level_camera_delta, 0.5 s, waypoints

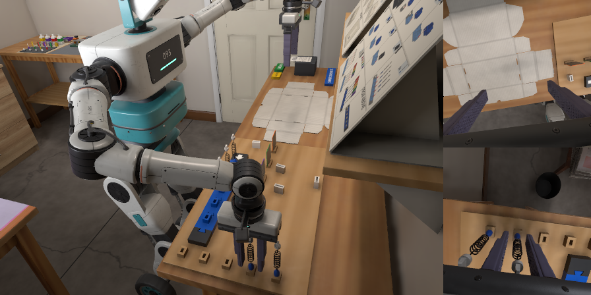R 17 652 466, 0 100 0, -94 0 35, 37. L 232 417 1199, 0 100 0, -37 0 -93, 128. Base. Camera 700, -5 56 83, 100 8 0

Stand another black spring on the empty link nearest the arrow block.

R500510500500500500463 L500500500
